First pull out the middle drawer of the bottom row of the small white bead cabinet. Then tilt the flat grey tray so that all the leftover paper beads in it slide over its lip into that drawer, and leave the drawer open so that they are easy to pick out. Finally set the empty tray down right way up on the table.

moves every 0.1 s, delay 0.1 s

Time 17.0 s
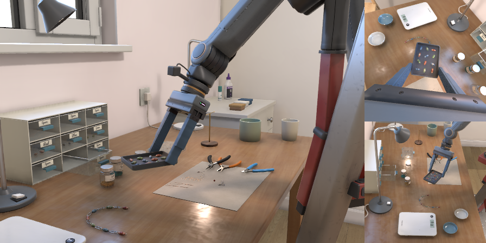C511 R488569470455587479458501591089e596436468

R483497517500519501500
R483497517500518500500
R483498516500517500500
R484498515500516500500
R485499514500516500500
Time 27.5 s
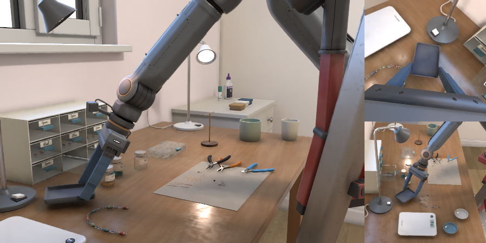C511 R441593467452587485471500596089e548456470

R500509500
R500504500
hold
hold
R500500500500500500519
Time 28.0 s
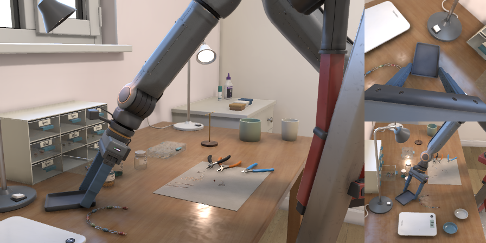C511 R441596467452587485471500596089e547457470

hold
hold
hold
hold
R500500500
R501495500
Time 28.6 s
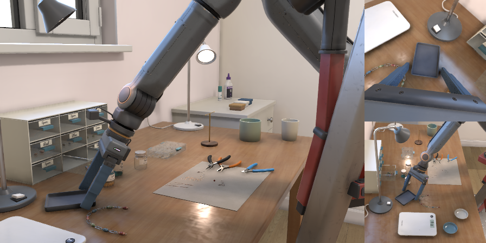C511 R441596466452587485470500596108e547457470

R502487500
R504474501
R507463503
R511456504
R513456504
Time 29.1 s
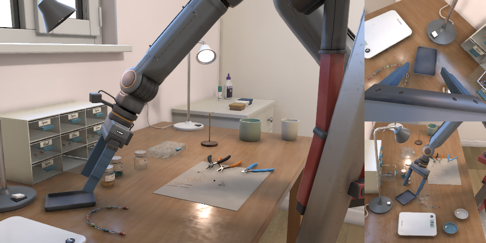C511 R444581467452587485471500596108e557450470

R512461503
R509472503
R506484502
hold
hold
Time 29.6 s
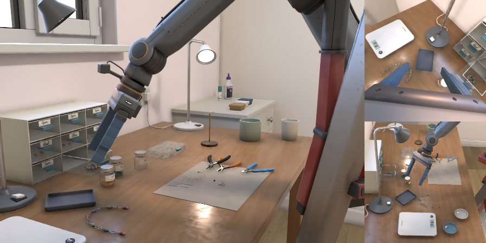C511 R448568469452587485471500596108e567445469

hold
hold
hold
hold
hold
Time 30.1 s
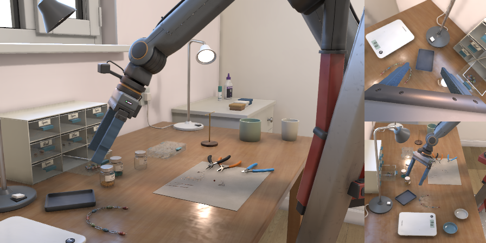C511 R448568469452587485471500596108e567445469

hold
hold
hold
hold
hold
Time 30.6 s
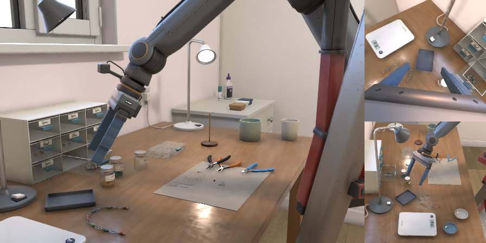C511 R448568469452587485471500596108e567445469

done
